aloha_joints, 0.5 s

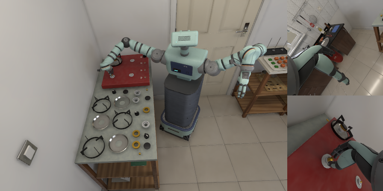R joints 74 112 -82 90 -133 130 -74, 311 -634 93, 0 0 -100, -93 -36 0, 19, tips 13 24 105, 20 56 106, 5 55 105. L joints 62 134 -19 106 144 -93 59, 399 427 385, 0 0 -100, -97 -26 0, 81, tips 13 10 103, 18 -89 104, 3 -90 105. Torso joints 156. Base. Camera 1217 329 1118, -56 -39 -73, -48 87 -9
[1.080, 2.333, -0.335, 1.856, 2.512, -1.629, 1.028, 1.00, 0.013, 0.010, 0.103, 0.018, -0.089, 0.104, 0.003, -0.090, 0.105, 1.287, 1.957, -1.425, 1.563, -2.328, 2.261, -1.299, 0.24, 0.013, 0.024, 0.105, 0.020, 0.056, 0.106, 0.005, 0.055, 0.105, 0.156, 0.000, 0.000, 0.000]

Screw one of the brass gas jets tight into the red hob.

[1.080, 2.334, -0.335, 1.856, 2.512, -1.629, 1.028, 1.00, 0.013, 0.010, 0.103, 0.018, -0.089, 0.104, 0.003, -0.090, 0.105, 1.272, 1.945, -1.438, 1.560, -2.296, 2.217, -1.261, 0.26, 0.012, 0.023, 0.105, 0.020, 0.057, 0.106, 0.005, 0.056, 0.105, 0.156, 0.000, 0.000, 0.000]
